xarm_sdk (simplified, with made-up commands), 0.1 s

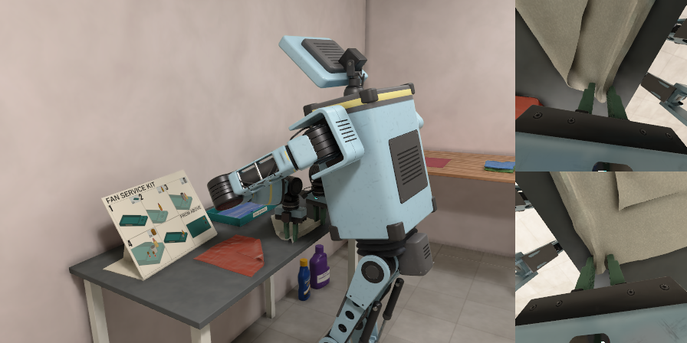R 250 -105 13, 2 -1 -100, 99 -11 2, 23. L 247 105 14, 0 0 -100, -99 -16 0, 22. Base. Camera -615 1290 635, 63 -74 -24, -77 -64 -4
right.set_servo_cartesian([250.3, -105.2, 13.2, 179.0, 0.3, 83.7])
right.set_gripper_position(174)
left.set_servo_cartesian([246.6, 105.2, 13.5, -179.9, 0.2, -81.0])
left.set_gripper_position(170)
base.move(0.0, 0.0, 0.0)

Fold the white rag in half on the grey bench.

right.set_servo_cartesian([256.0, -106.2, 10.2, 179.8, 0.4, 83.8])
right.set_gripper_position(98)
left.set_servo_cartesian([254.2, 107.2, 11.0, -180.1, 0.3, -80.9])
left.set_gripper_position(95)
base.move(0.2, -0.3, 0.0)
